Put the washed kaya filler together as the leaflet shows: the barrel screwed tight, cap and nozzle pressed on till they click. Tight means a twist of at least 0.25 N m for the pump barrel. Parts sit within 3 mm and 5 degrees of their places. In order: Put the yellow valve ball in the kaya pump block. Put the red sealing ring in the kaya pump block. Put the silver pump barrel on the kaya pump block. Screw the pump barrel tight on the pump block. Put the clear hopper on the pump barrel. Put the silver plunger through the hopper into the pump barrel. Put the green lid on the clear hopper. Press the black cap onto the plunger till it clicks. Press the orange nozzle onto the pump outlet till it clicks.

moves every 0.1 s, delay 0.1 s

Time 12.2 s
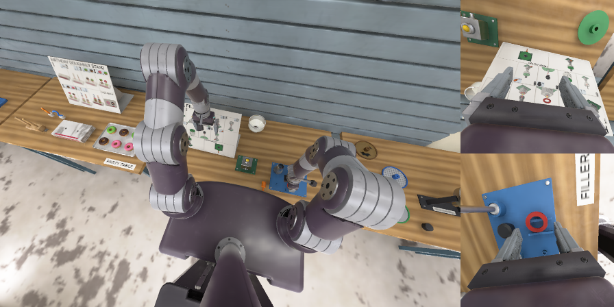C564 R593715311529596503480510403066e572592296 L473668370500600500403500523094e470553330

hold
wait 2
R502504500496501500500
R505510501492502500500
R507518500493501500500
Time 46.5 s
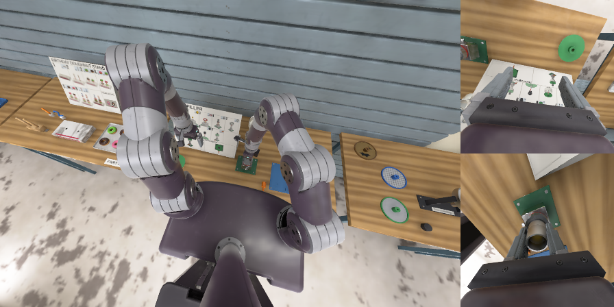C564 R530703344500600500550500586037e538580322 L455669351500600500403500523094e460549321

R501499499500550500500
R501499499500532500500
R501499499500512500500
hold
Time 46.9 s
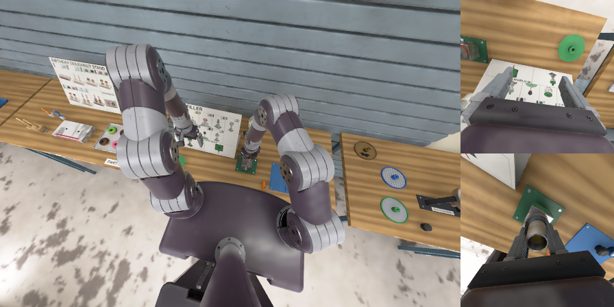C564 R530703344500600501589500545037e537580322 L455669351500600500403500524094e460549321

hold
R501499499500497500514
R501499499500491500512
R501499499500475500500
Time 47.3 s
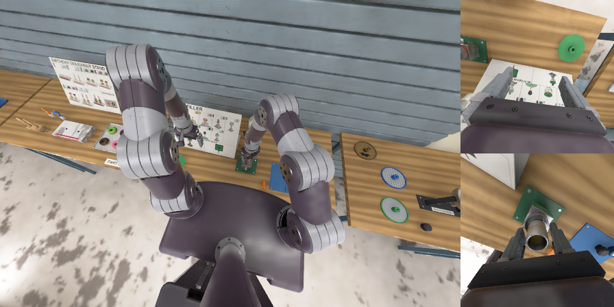C564 R530703344500600500588500548051e537580322 L455669351500600500403500523094e460549321

R501500498500459500500
R501500498500452500500
R500499499500451500500
R500499499500450500500
